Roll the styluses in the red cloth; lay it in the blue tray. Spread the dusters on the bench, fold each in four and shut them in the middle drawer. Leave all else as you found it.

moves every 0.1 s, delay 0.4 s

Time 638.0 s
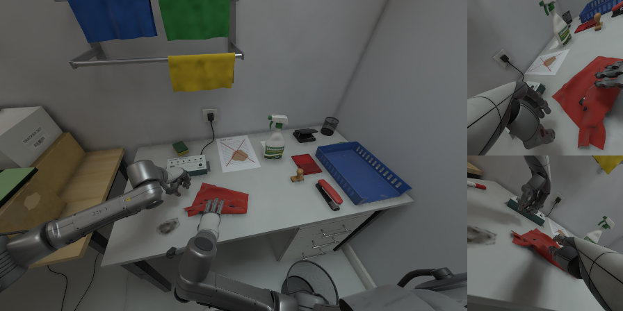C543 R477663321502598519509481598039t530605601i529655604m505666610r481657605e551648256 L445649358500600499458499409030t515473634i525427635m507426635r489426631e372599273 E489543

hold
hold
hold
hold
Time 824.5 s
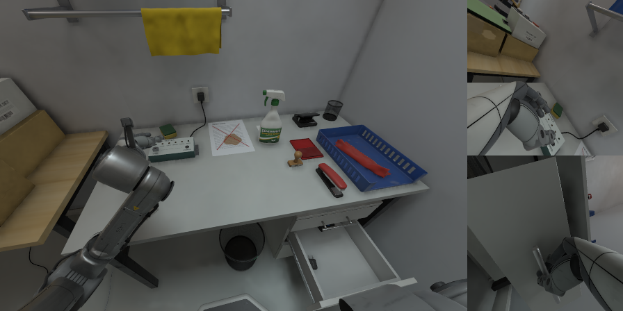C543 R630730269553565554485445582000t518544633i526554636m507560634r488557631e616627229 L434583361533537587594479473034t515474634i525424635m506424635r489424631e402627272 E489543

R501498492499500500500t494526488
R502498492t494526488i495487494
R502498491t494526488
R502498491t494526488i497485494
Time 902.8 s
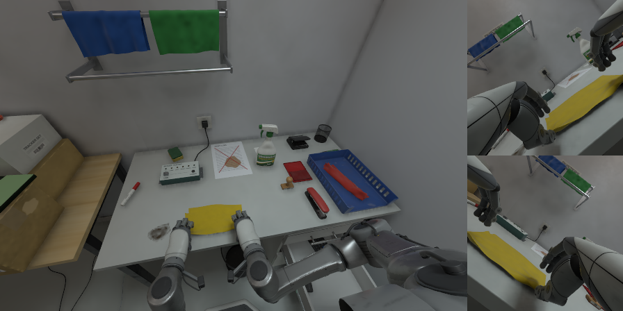C543 R504669327487583555480444580034t514526634i525576636m506576635r489576632e599624295 L457669320497583556505556417034t514474635i525424636m507424635r489424632e400639207 E489543

R500491501497498500500t500497500i500503500m500503500r500503500 L497487500497500500500e494497506
R499482502495496499500 L494475501494500500500e489496511
R499477503493494498500 L492468502493501500500e486495515
R498477504493494498500 L492468501493501499500e488496516
R497483505494491497500t499496500i500503500m500504500r500504500 L490469505497497494500e493498512
R494491506495487496500t499493500i500507500m500507500r500507500 L489471510500492488500e501501507
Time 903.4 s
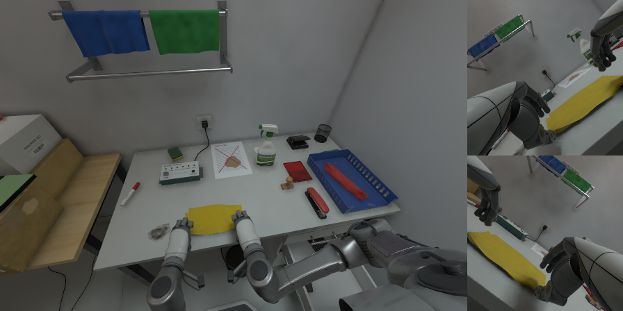C543 R503668327486584553479445581036t514525634i525577636m506577635r489577632e600623296 L456667320497584555505555416034t514474635i525424636m507424635r489424632e399639208 E489543

R493496507495484496500t498490500i500510500m500510500r500510500 L488473514503490485500
R492496508495483496500t499491500i500509500m500509500r500509500e508469524 L488473514503490485500
R492497507494483496500m500505500e507468524 L487474514503490485500
R492497507494483496500e505469522 L487473514503489484500
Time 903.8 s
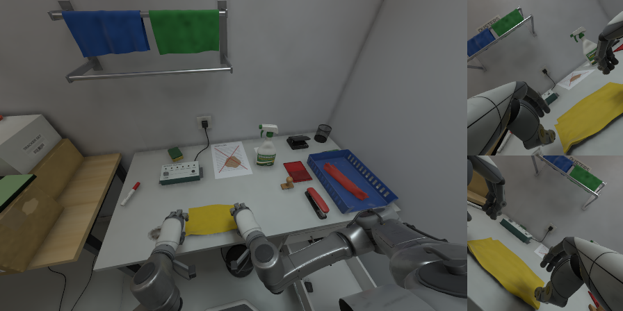C543 R503660329485589544470454583041t514522634i525579636m506580635r489580632e604616302 L453655321500588547507547412034t514474635i525424636m507424635r489424632e394637213 E489543

R492496507494484496500e504469520 L487473514504489484500
R492496508495484496500e501470520 L488474513504489484500
R492496507495484496500e499469520 L488474513504490484500
R492497508494483496500e497469520 L488474514503490484500
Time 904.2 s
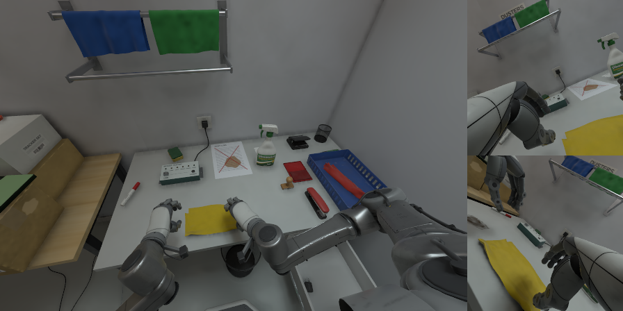C543 R499659331482592533448462577062t512512634i525590636m506590635r489591632e606605311 L448644327512585551529546416034t514474635i525424636m507424635r489424632e396638215 E489543

R491497508494483496500e495469520 L488474514503489485500
R491497508494484496500e492469520 L488473514503489485500
R491498506496484496500e488473519 L491472514504489485500
R490502503498484496500e485477518 L493471516504490484500
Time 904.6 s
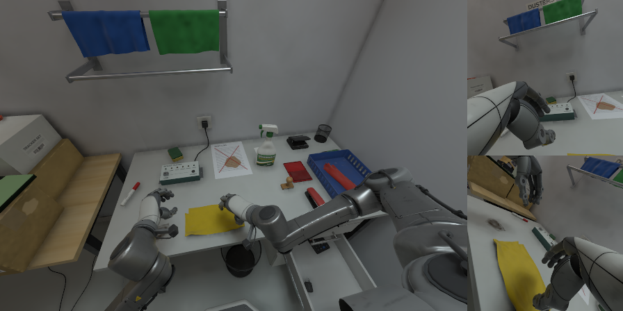C543 R496658334481596522430471565063t512511634i525591636m506590635r489591632e607593319 L443633333524579557551540424034t514474635i525424636m507424635r489424632e401641218 E489543

R489505501499485496500 L495471517503490484500
R488505501499485496500 L495469517503489484500
R488505501498485495500 L495470516503489485500
R488504501498484495500 L495470516503489485500e515497537
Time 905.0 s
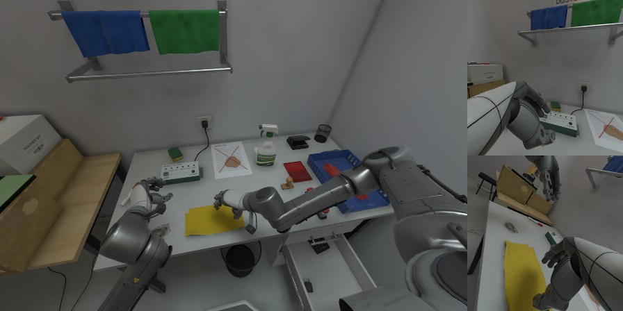C543 R492657337483598511415480549063t512511634i525591636m506590635r489591632e604581326 L439622340531570564570529434034t514474635i525424636m507424635r489424632e408644225 E489543

R488504501499484495500 L495470517503490484500e498491540
R488505501499485496500 L495470517503490484500e490487541
R488505501499485496500 L495470517503490484500e495487540
R489505501499485495500 L495470517503489485500e497485540
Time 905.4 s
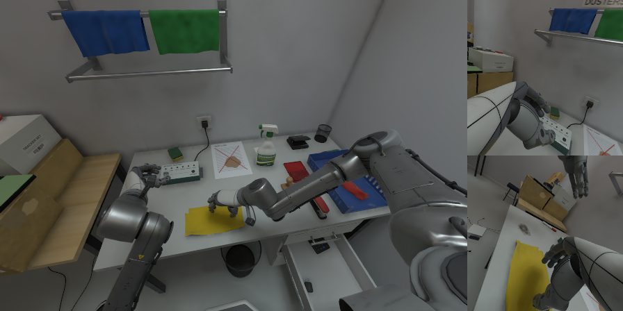C543 R488660337487599506406486530063t512511634i525591636m506590635r489591632e596574333 L437610347536559572583514447034t514474635i525424636m507424635r489424632e419645237 E489543

R489504501499485495500 L496470516503489485500e500485539
R489504501499485495500 L496471515503490485500e497483537
R492502500499490497500 L498480510502494490500e497487525
L499491504501497496500e497493511
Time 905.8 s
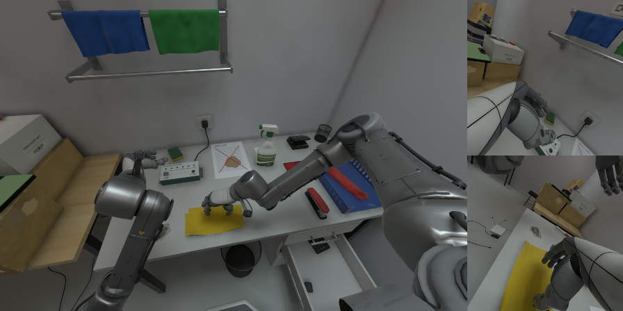C543 R483663338492600502401492508063t512511634i525591636m506590635r489591632e584565339 L435597355538547579591496459034t514474635i525424636m507424635r489424632e418641253 E489543

hold
L501498498
hold
R500500500
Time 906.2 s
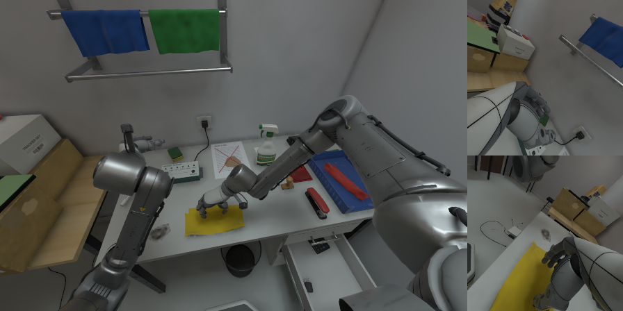C543 R479665338498600500401498489063t512511634i525591636m506590635r489591632e571558344 L434586361535537586593479471034t514474635i525424636m507424635r489424632e417635267 E489543

R500503500
R500509499500499500500
R501515499
R501517499
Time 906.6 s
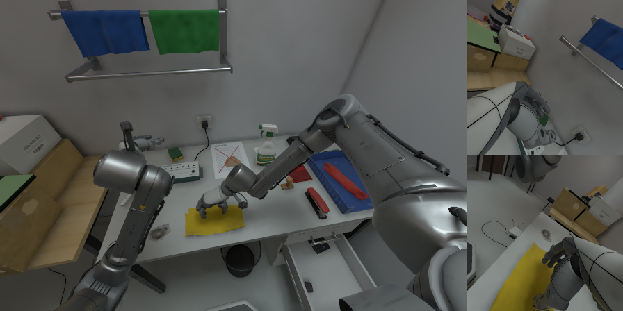C543 R479664338498600500401498489063t512511634i525591636m506590635r489591632e570557344 L434586361535537586593478472034t514474635i525424636m507424635r489424632e417634268 E489543

R501518499500499500500
R500517499
R500514499
R500507499501500500500
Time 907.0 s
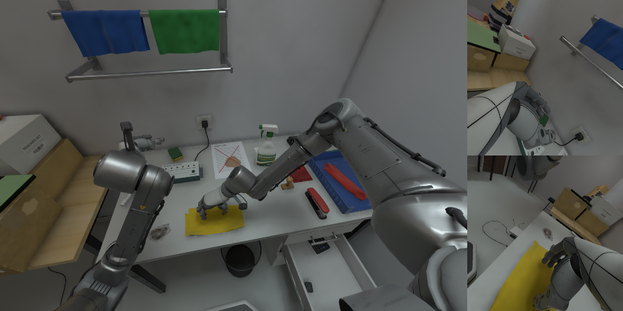C543 R479668338499600500401499488063t512511634i525591636m506590635r489591632e570561344 L434586362535537586593478472034t514474635i525424636m507424635r489424632e417634268 E489543

hold
hold
hold
R501500500
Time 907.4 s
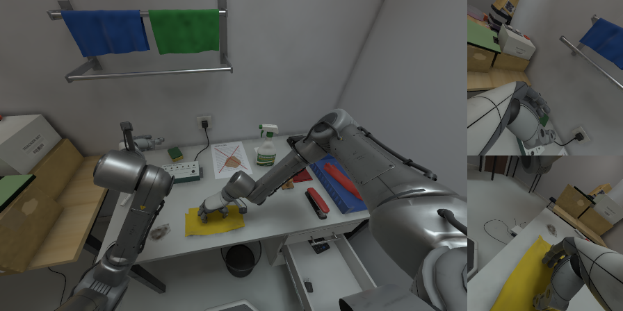C543 R479675338499600499401499487063t512511634i525591636m506590635r489591632e569567343 L434586361535537586593478472034t514474635i525424636m507424635r489424632e417634267 E489543

R501501500
R500502499
R500502499
R500503499
hold
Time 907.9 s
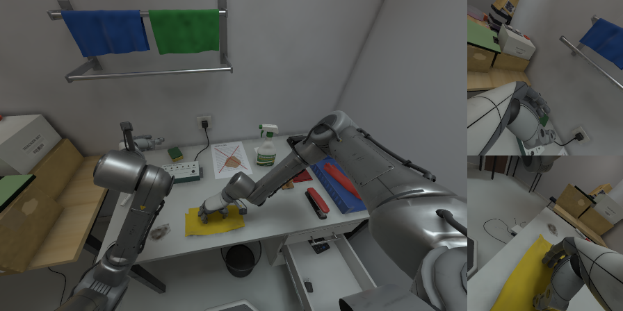C543 R480676338499600500401499487063t512511634i525591636m506590635r489591632e569568342 L434586361535537586593478472034t514474635i525424636m507424635r489424632e417634267 E489543

L500500499
R501502499m500501500
Rt500501500i500500499
hold
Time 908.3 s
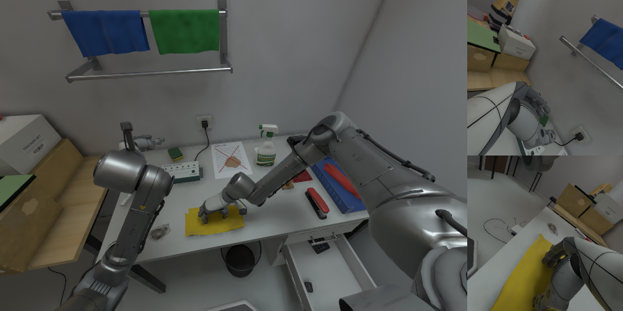C543 R479676338499600500401499487063t512511634i525591636m506590635r489591632e569568343 L434586362535537586593478472034t514474635i525424636m507424635r489424632e417634268 E489543

R500502499
Rm500501501
Ri500500501
Rt501504500i500496500m500497500r500497500
Rt501505500i500494500m500495500r500495500
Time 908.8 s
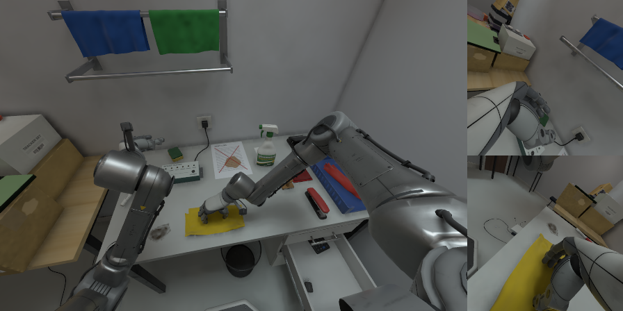C543 R480676338499600500401499487063t512511634i525590635m506591635r489591632e569568343 L434586362535537586593478472034t514474635i525424636m507424635r489424632e417635267 E489543

hold
Rt501505500i500495500m500495500r500495500
Rt501505500i500495500m500495500r500495500
Rt501505500i500495500r500495500
Rt501505500i500496500m500495500r500494500
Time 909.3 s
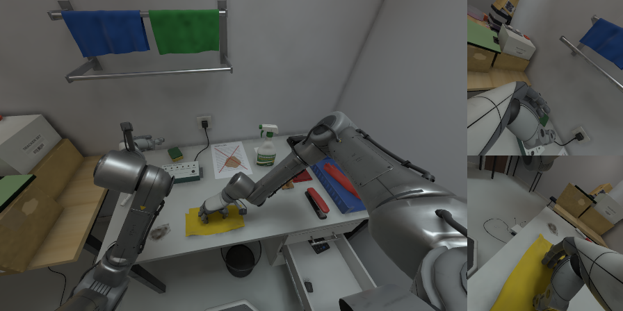C543 R479676338499600500401499487059t512511634i525586635m507587635r489588632e569568343 L434586362535537586593478472034t514474635i525424636m507424635r489424632e417635267 E489543

Rt501505500i500496500m500496500r500494500
Rt501505500i500496500m500496500r500494500
R500503499t501506500i500496500m500496500r500494500
Ri500496500m500496500r500494500
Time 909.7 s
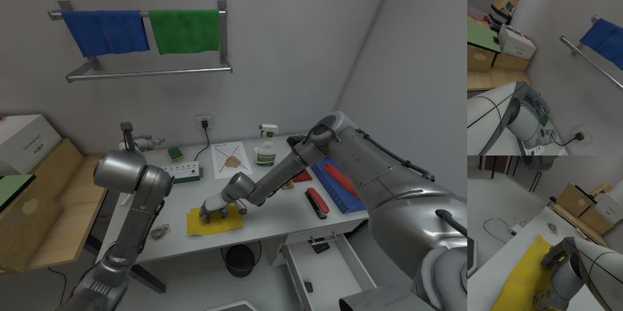C543 R479676338499600500401499487052t513513634i525581635m507582635r489582632e569568343 L434586362535537586593478472034t514474635i525424636m507424635r489424632e417635267 E489543

R501502498t501506500i500496500m500496500r500494500
Ri500496500m500496500r500494500
Rt501506500i500496500m500496500r500494500
R500503499t501506500i500496500m500496500r500494500
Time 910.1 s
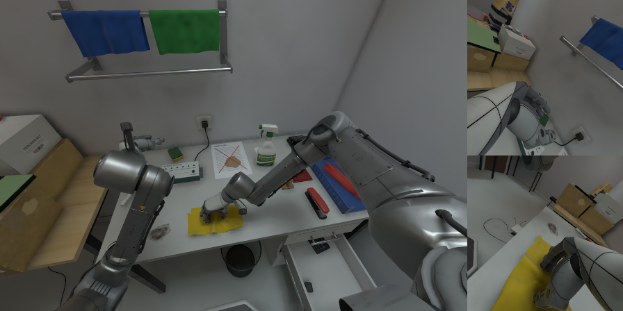C543 R479676339499600500401499487045t513516634i525577635m507578635r489574632e569568343 L434586362535537586593478472034t514474635i525424636m507424635r489424632e417635268 E489543

Ri500496500m500496500r500494500
R500502499t501506500i500496500m500496500r500494499
Rt501506500i500496500m500496500r500494499
Rt501506500i500496500m500496500r500494500
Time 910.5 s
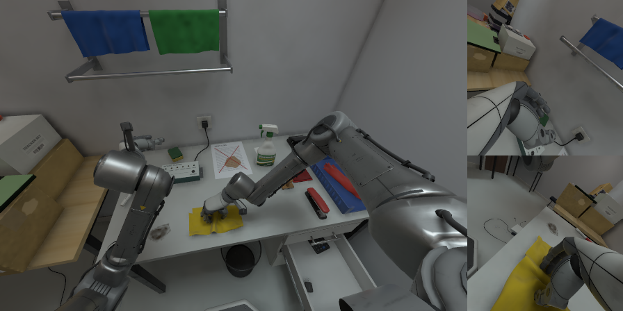C543 R480676338499600500401499487037t513519634i525573635m506573635r489566632e569568343 L434586362535537586593478472034t514474635i525424636m507424635r489424632e417635267 E489543

Rt501507500i500496500m500496500
R501503498t501507500i500495500m500495500r500495500
Rt501507500i500495500m500495500r500495500
Rt501507500i500495500m500495500
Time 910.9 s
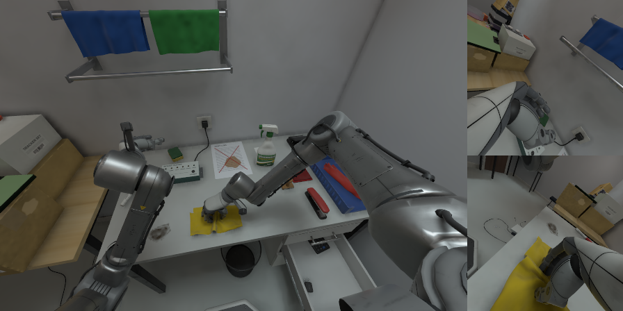C543 R479676339499600500401499487029t514523634i525568635m506568635r489559631e569568343 L434586362535537586593478472034t514474635i525424636m507424635r489424632e417635267 E489543

R500503499t501507500i500495500m500495500
Rt501507500i500495500m500495500
Rt501508500i499494500m500495500
Rt501508500i499494500m500495500
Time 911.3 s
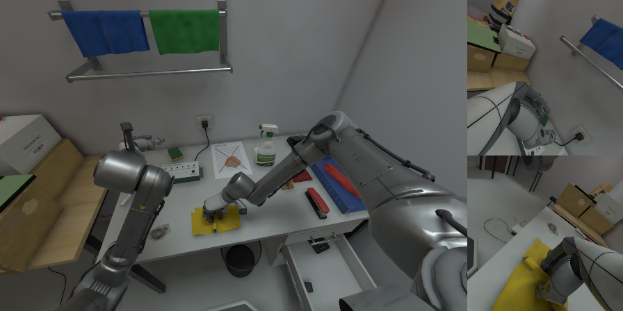C543 R480676338499600500401499487019t515528634i525563635m507563635r489553632e569568343 L434586362535537586593478472034t514474635i525424636m507424635r489424632e417635268 E489543

R500502498t501503499i500494499m500495500
Rt501505499m500497500
R500503499t502516496i498492497m500497498
Rt503528491i496488495m499495496
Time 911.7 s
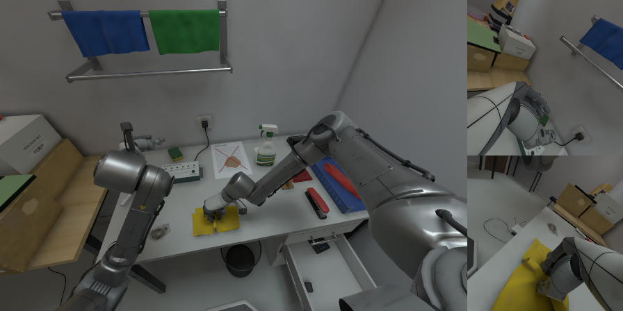C543 R479676339499600500401499487008t516533635i525558636m507557635r489552632e569568343 L434586362535537586593478472034t514474635i525424636m507424635r489424632e417635268 E489543

Rt504535486i495484492m499492495
Rt504533486
Rt504532487
Rt504531487i494486494
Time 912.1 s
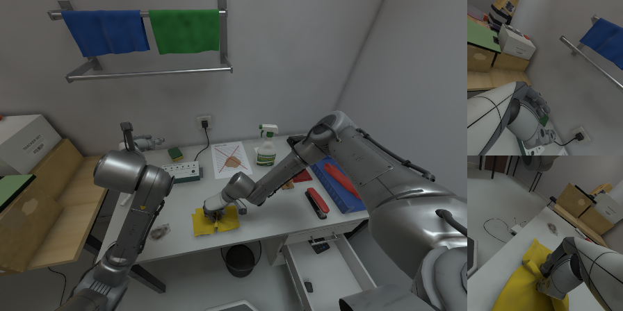C543 R479676339499600500401499487002t516536635i525553635m507554635r489552632e569568343 L434586362535537586593478472034t514474635i525424636m507424635r489424632e417635267 E489543

Rt504531486i493487494
Rt504531487i494484493
Rt504531487i498481492m500491496
Rt504531487
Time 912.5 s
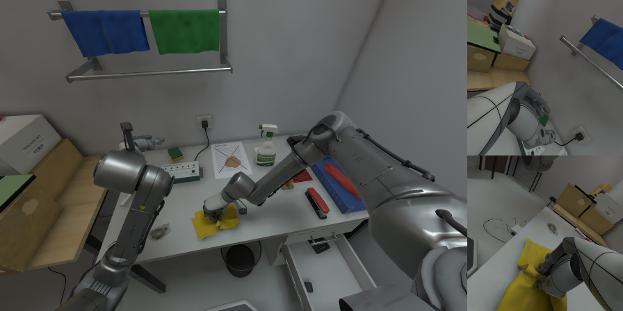C543 R479676339499600500401499487000t517538634i528551635m506555635r489552632e569568343 L434586362535537586593478472034t514474635i525424636m507424635r489424632e417635267 E489543

Rt504532486m499490495
Rt504532486
R501502498t504532486
R501497498t504532486
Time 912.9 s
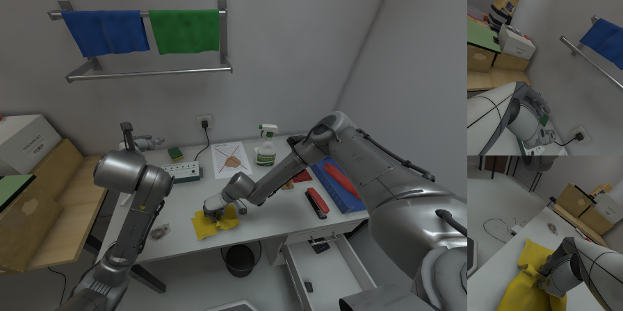C543 R479676339499600500401499487000t517539634i525553635m507554635r489552632e569568343 L434586362535537586593478472034t514474635i525424636m507424635r489424632e417635267 E489543

R500492498t504532486
R500487499t504532486
R500485499t504532486
R500485499t504532486
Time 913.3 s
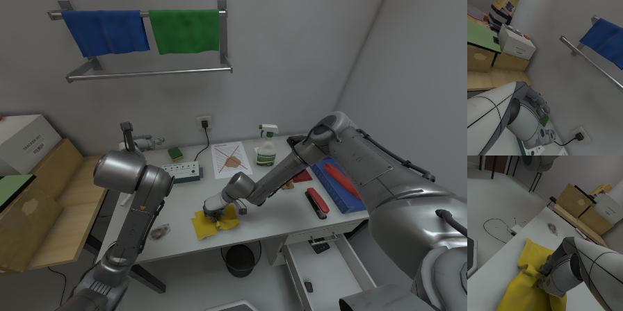C543 R480676338499600500401499487000t517539634i525553635m506554635r489552632e569568343 L434586362535537586593478472034t514474635i525424636m507424635r489424632e417635267 E489543

R500485499t504532486
R500485498499499500500t504532486
R500485499t504532486
R500484499t504532486
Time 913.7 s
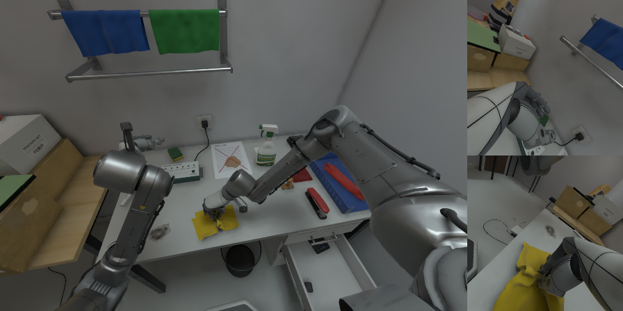C543 R480671338499600500401499487000t517540634i525553635m506554635r489552632e570564343 L434586361535537586593478472034t514474635i525424636m507424635r489424632e417634267 E489543

R501482500t504532486
R502481500t504532486
R502481499t504532486
R502481499t504532486
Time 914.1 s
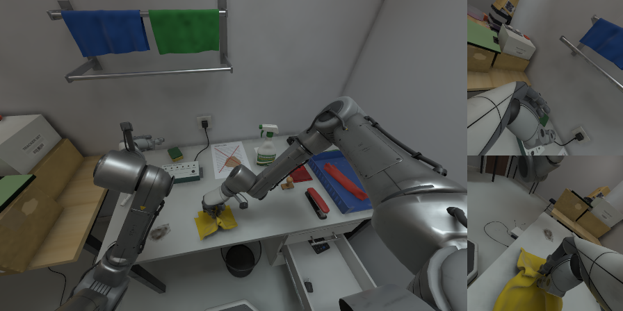C543 R480666338498600499401498486000t517540634i525553635m506554635r489552632e570559344 L434586361535537586593478472034t514474635i525424636m507424635r489424632e417634267 E489543

R502481500t504532486
R502481500t504532486
R502481499t504532486
R502481499t504532486
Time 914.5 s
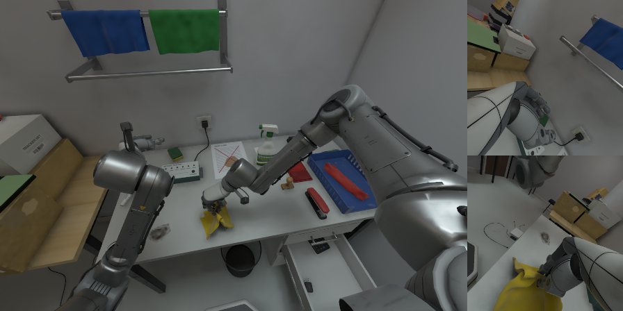C543 R480658338499600499401498486000t517540634i525553635m506554635r489552632e571552344 L434586361535537586593478472034t514474635i525424636m507424635r489424632e417634267 E489543

R503482499t504532486
R502481500t504532486
R502482499t504532486
R501487499t504532486
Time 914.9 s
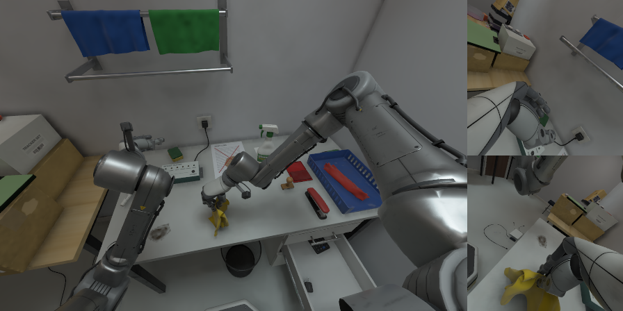C543 R481651338498600500401498486000t517540634i525553635m506554635r489552632e572544344 L434586361535537586593478472034t514474635i525424636m507424635r489424632e417634267 E489543

Rt504532486
Rt504532486
Rt504532486
Rt504532486
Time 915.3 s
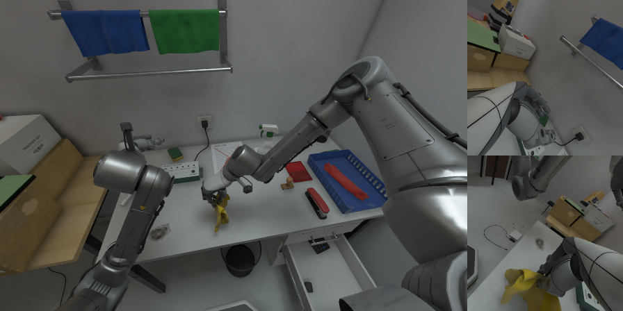C543 R482643338498600499401498486000t517540634i525553635m506554635r489552632e572537343 L434586361535537586593478472034t514474635i525424636m507424635r489424632e417634267 E489543

R500499499t504532486
Rt504532486
Rt504532486
Rt504532486
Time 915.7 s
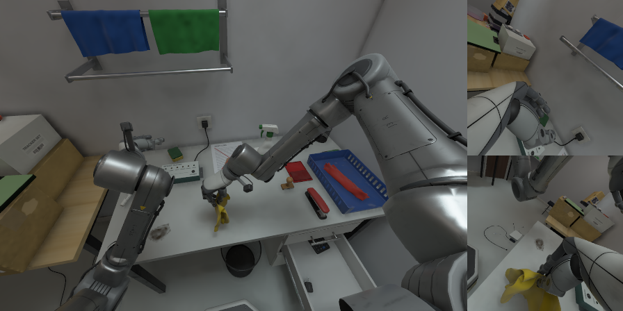C543 R482643338499600499401499486000t517540634i525553635m506554635r489552632e572536343 L434586361535537586593478472034t514474635i525424636m507424635r489424632e417634267 E489543

Rt504532486
Rt504532486
Rt504532486
R504499498t504532486
R518500493500501499500t504532486
R531501489t504532486
R538502487501501499500t504532486
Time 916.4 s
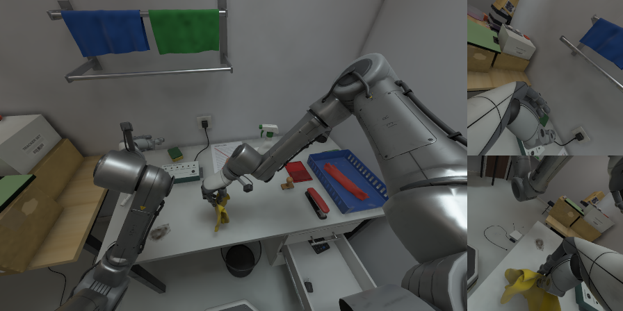C543 R482643338499600499401499486000t517540634i525553635m506554635r489552632e572536343 L434586361535537586593478472034t514474635i525424636m507424635r489424632e417634267 E489543

R538501487501501498500t504532486
R537501486500501498500t504532486
R537502487500501498500t504532486
R537502487500501498500t504532486
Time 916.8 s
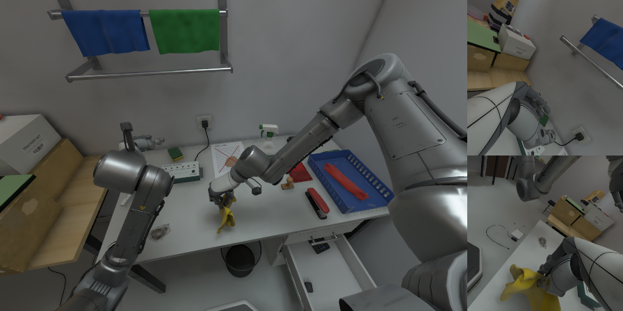C543 R490643336499600500401499487000t517540634i525553635m506554635r489552632e578535342 L434586361535537586593478471034t514474635i525424636m507424635r489424632e417634267 E489543

R537501487500501498500t504531486
R536501487499501498500t504531486
R537502487499501498500t504532486
R537502487500501498500t504532486
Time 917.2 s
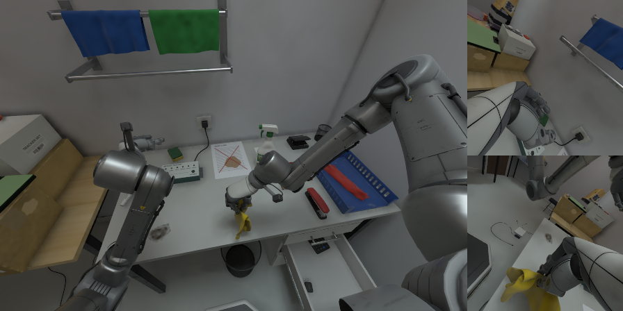C543 R506644331502600501401502489000t517540634i525553635m506554635r489552632e592535337 L434586361535537586593478471034t514474635i525424636m507424635r489424632e417635267 E489543

R536502486500501498500t504532486
R535503484500501497500t504531486
R534504482500501497500t504531486
R533504482500501497500t504531486
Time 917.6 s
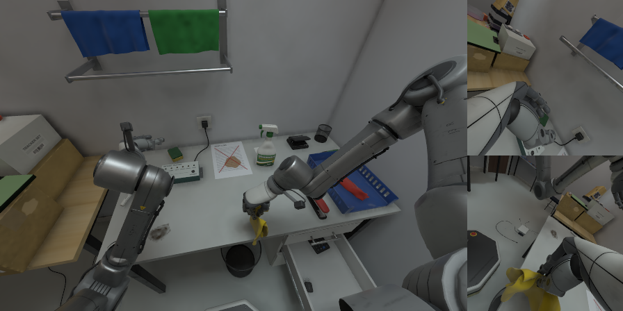C543 R521645326504600500400504491000t517540634i525553635m506554635r489552632e604533330 L434586361535537586593478471034t514474635i525424636m507424635r489424632e417635267 E489543

R533504482500501497500t504532486
R533504482500501497500t504532486
R533505482499501497500t504531486e525500474
R533505481499501497500t504531486e526501471
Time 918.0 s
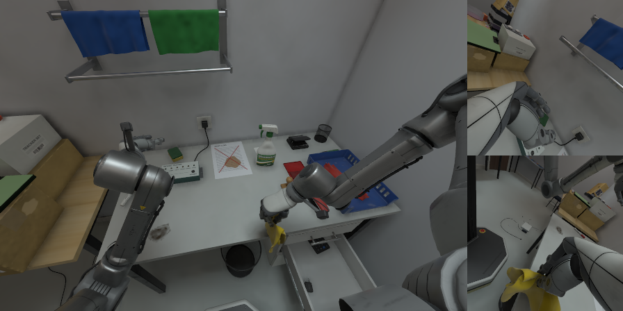C543 R536647320506600501401506492000t517540634i525553635m506554635r489552632e615532322 L434586362535537586593478471034t514474635i525424636m507424635r489424632e417635267 E489543

R534505480500500497500t504531486e525501469
R533504481501500497500t504532486e522499469
R532504482500501497500t504532486e520499469
R533504482500501496500t504531486e518498468
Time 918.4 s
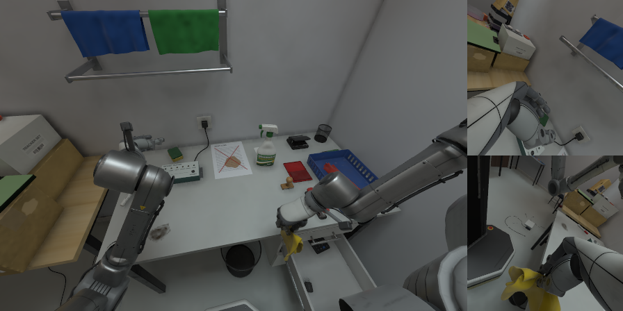C543 R549649313510600500401510494000t517540634i525553635m506554635r489552632e625531312 L434586362535537586593478471034t514474635i525424636m507424635r489424632e417634267 E489543

R532505483t504531486e515497471
R533511488500500496500t504531486e511500478
R532514493501499496500t504531486
R532517495501499496500t504532486
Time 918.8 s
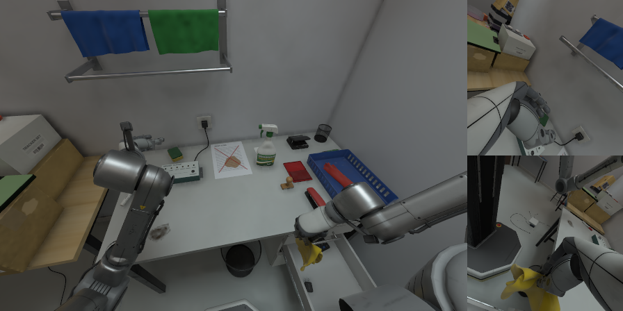C543 R563651306513599501401513495000t517540634i525553635m506554635r489552632e636532298 L434586362535537586593478471034t514474635i525424636m507424635r489424632e416635268 E489543

R532517495502499496500t504531486e506504489
R532516495502499496500t504531486e506505488
R533516494501499496500t504531486e506505488
R533516495501499497500t504531486e504504492
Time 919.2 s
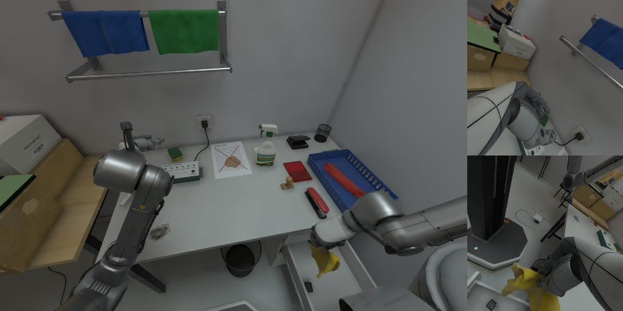C543 R577655302517598502402517494000t517540634i525553635m506554635r489552632e641531288 L433586362535537586593478472034t514474635i525424636m507424635r489424632e416634268 E489543

R533517495502499496500t504531486e503504495
R532516495502499496500t504531486e502504497
R532516494501499496500t504531486
R533516494501499497500t504531486
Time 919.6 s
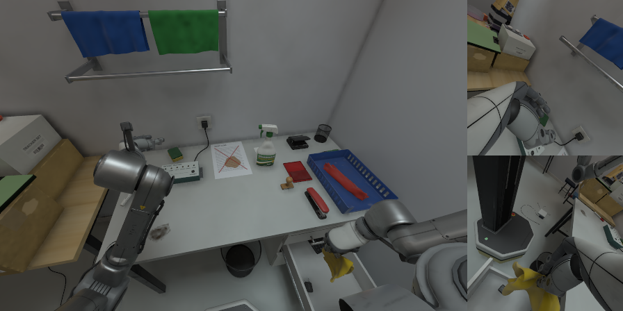C543 R591663300522598504403522493000t517540634i525553635m506554635r489552632e643533283 L433586362535537586593478472034t514474635i525424636m507424635r489424632e416635268 E489543

R532517496502499497500t504531486
R532520501502498497500t504531486
R531522504502498496500t504531486
R530523507502498497500t504531486
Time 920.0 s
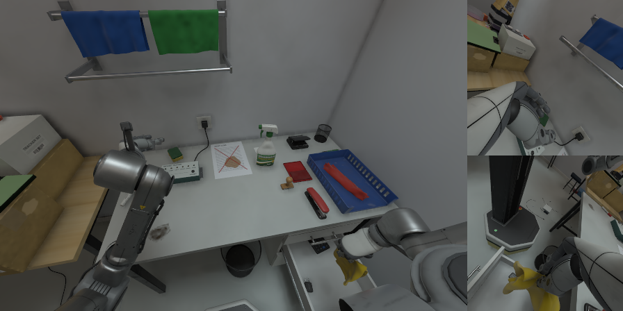C543 R605670298526596506404527492000t517540634i525553635m506554635r489552632e644535280 L433586362535537586593478472034t514474635i525424636m507424635r489424632e416634268 E489543

R530523506502498497500t504531486
R531523507502498497500t504531486
R531523507502498496500t504531486
R530523507502498497500t504531486
